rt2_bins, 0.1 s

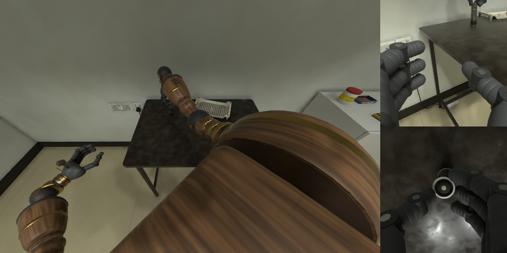R 710 -471 118, 14 -12 -98, -86 -50 -6, 21, tips 0 -19 146, 23 15 146, 0 20 147, -23 15 146. L 705 31 86, 31 -95 -2, -94 -30 -15, 44, tips 0 32 145, 23 -30 147, 0 -30 147, -23 -30 147. Camera 106 -56 671, 47 -48 -74, -71 -70 0

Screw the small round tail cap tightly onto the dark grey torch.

0 128 128 127 128 128 128 243 128 127 128 128 128 128 128 128 128 128 128 128 128 128 128 128 128 128 167 128 128 128 128 128 128 128 128 128 128 128 128
